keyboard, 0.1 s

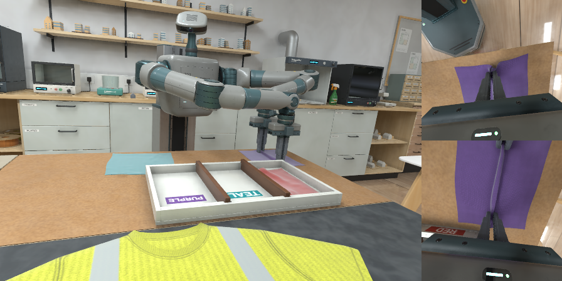R 319 330 1070, 0 100 0, 95 0 30, 9. L 266 330 1237, 0 100 0, 96 0 30, 8. Base. Camera 343, 1 23 97, 100 -6 0

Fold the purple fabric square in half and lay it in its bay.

R> d1 s1 x5 L> x3
